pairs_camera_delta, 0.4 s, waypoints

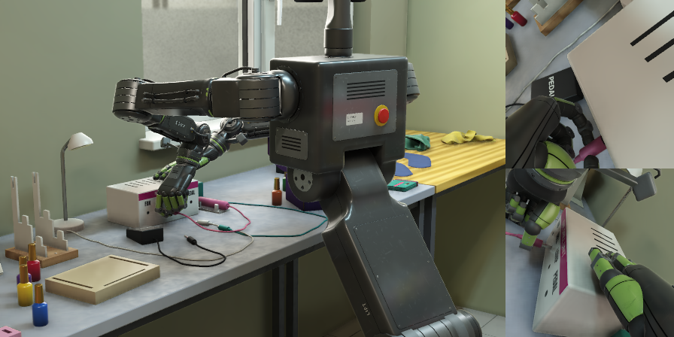R -176 62 2272, -19 98 0, -86 -16 -49, 30, tips 55 104 75, 26 144 97, 5 153 102, -17 144 98, -40 123 86. L -202 126 2116, 13 94 33, 62 -33 71, 1, tips 18 -35 106, 23 -58 107, 6 -45 63, -10 -43 56, -22 -42 51. Base. Camera 573, 0 -98 -20

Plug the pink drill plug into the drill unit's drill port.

R: position x=+9 y=+23 z=+2 rotation rx=+1.3 ry=+0.3 rz=-6.5 grip=-15 index index_x=+0 index_y=+0 index_z=+0 middle middle_x=+1 middle_y=-23 middle_z=+19 ring ring_x=-1 ring_y=-18 ring_z=+16 little little_x=+0 little_y=+0 little_z=+0 | L: position x=-14 y=-3 z=+12 rotation rx=+0.2 ry=+0.0 rz=+0.1 grip=-1 thumb thumb_x=+2 thumb_y=-15 thumb_z=-8 index index_x=-1 index_y=+15 index_z=-9 middle middle_x=+0 middle_y=-1 middle_z=+0 ring ring_x=+0 ring_y=+0 ring_z=-1 little little_x=+1 little_y=+0 little_z=+1
